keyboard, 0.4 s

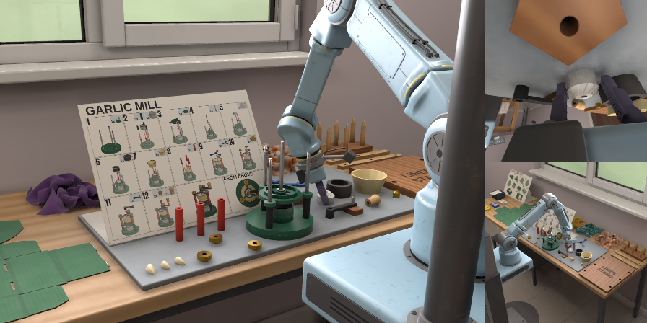R 205 459 1228, 38 93 -1, 2 0 100, 48. Base. Camera 1252, 0 29 96, 100 -1 0

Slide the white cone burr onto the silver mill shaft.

> r5 x11
